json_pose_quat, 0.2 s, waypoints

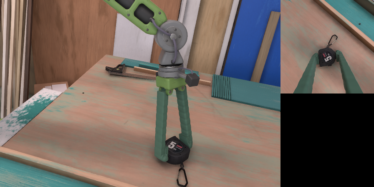R 700 -535 31, 3 -27 -96, -99 -12 0, 75. Camera 320 -922 518, 46 73 -51, 87 -49 9
{"arm": {"position": [0.700, -0.535, 0.031], "rotation": [0.092, 0.741, -0.658, 0.102], "gripper": 0.075}}

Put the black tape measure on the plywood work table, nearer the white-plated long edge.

{"arm": {"gripper": 0.058}}
